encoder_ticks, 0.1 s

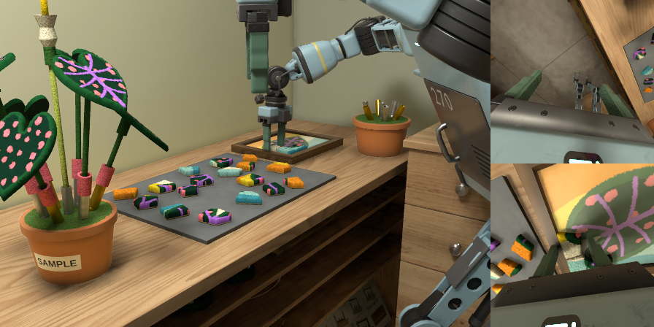R joints 101 86 -98 88 -87 64 45, 410 -587 39, 5 6 -100, -69 -72 -8, 57. L joints 129 48 -74 90 100 -115 45, 512 305 373, -1 -1 -100, 0 -100 1, 110. Torso joints 412. Base. Camera 553 1019 470, -3 -96 -29, -100 4 -2
3200,3021,935,3048,1060,2780,2560,57,3512,2595,1210,3072,3182,735,2565,110,412,0,0,2048

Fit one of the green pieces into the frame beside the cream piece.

3209,3029,946,3057,1058,2799,2562,57,3512,2595,1210,3072,3182,735,2565,110,412,0,0,2048
